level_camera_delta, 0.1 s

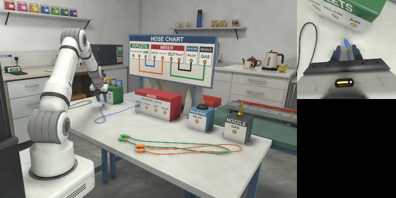R -300 402 1400, 7 90 42, 99 0 -17, 37. Base. Camera 450, 1 27 96, 100 -2 0

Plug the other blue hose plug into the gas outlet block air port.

R502515507501501499500 B500500500
